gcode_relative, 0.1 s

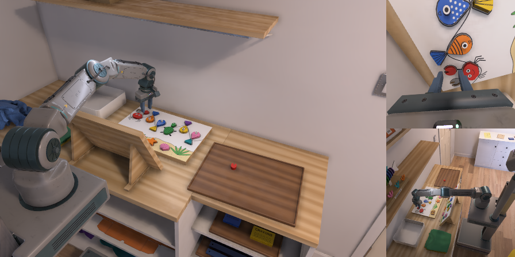R 764 137 55, 4 13 -99, -96 27 -1, 37. Base. Camera -266 -629 861, 73 34 -59, 44 -90 2

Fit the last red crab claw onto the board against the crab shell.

G91 G1 X-5.2 Y-20.2 Z3.8 A-0.4 B0.2 C4.1 S36.8
